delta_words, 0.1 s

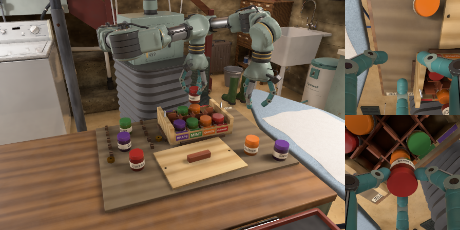R 87 393 950, -1 100 0, -55 0 84, 39, tips 0 -28 146, 24 14 146, -22 13 146. L 285 386 810, 0 100 0, -66 0 -75, 50, tips 0 33 146, 29 -17 147, -28 -17 146. Base. Camera 549, 0 47 88, 100 1 0

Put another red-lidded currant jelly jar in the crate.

R right 45 down 4 away 10 tipaway 0 close 14t500510496i488493495m512493495 L right 0 tipaway 0t500499500i500501500m500500500 B500500500
